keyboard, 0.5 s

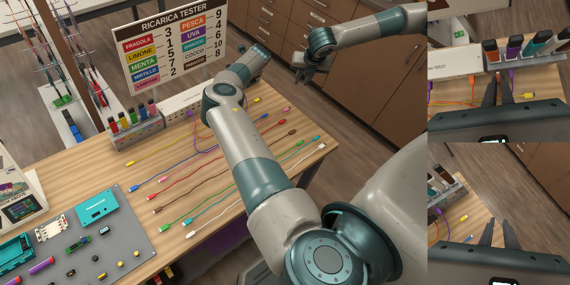R 352 735 854, 7 92 39, 98 0 -18, 24. L 97 825 882, -23 92 32, 82 0 57, 11. Base. Camera 876, 1 80 60, 100 -1 0

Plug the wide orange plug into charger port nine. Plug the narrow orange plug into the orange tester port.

L> a6 w8 x11
